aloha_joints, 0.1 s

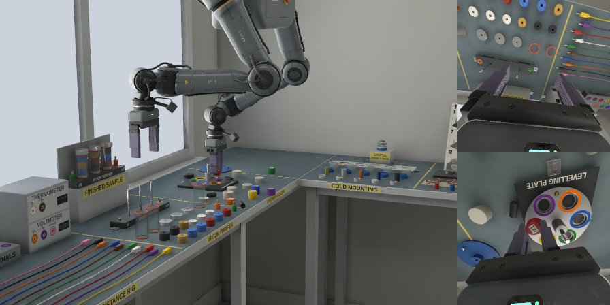R joints -16 20 -8 86 -38 -61 46, 277 -292 53, -1 0 -100, -2 100 0, 28. L joints -34 -8 16 130 29 -95 -46, 201 350 247, 0 0 -100, 0 100 0, 94. Torso joints 709. Base. Camera -930 2206 662, 41 -89 -19, -91 -42 -1
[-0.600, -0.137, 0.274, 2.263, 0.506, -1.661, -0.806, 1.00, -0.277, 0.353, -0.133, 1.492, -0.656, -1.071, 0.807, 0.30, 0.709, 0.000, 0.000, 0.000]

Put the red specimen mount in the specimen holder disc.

[-0.600, -0.138, 0.275, 2.263, 0.506, -1.662, -0.808, 1.00, -0.242, 0.340, -0.148, 1.455, -0.633, -1.073, 0.804, 0.00, 0.709, 0.000, 0.000, 0.000]
